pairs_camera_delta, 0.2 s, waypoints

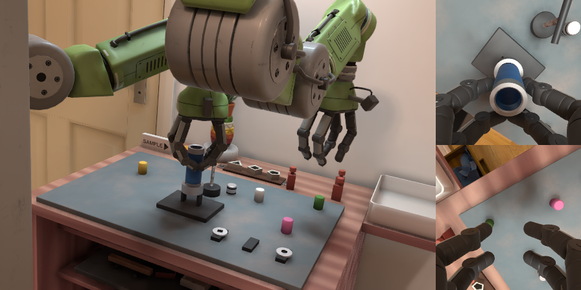R 207 18 924, -11 94 31, -78 11 -61, 33, tips 18 -25 147, 18 25 147, -18 25 147, -18 -25 147. L -40 32 900, -11 94 32, 97 3 24, 26, tips 19 21 147, 18 -21 146, -18 -8 143, -18 6 143. Base. Camera 429, 10 -95 -31

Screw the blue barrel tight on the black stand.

R: position x=+0 y=+0 z=+1 grip=-1 thumb thumb_x=+0 thumb_y=+0 thumb_z=+0 index index_x=+0 index_y=+0 index_z=+0 middle middle_x=+0 middle_y=+0 middle_z=+0 ring ring_x=+0 ring_y=+0 ring_z=+0 | L: position x=-3 y=+5 z=+1 rotation rx=-1.1 ry=+3.8 rz=+1.1 grip=-15 thumb thumb_x=+0 thumb_y=-9 thumb_z=-3 index index_x=+1 index_y=+13 index_z=-4 middle middle_x=+0 middle_y=+0 middle_z=+0 ring ring_x=+0 ring_y=+1 ring_z=+0 | base forward=+0 left=+0 turn_left=+0.0
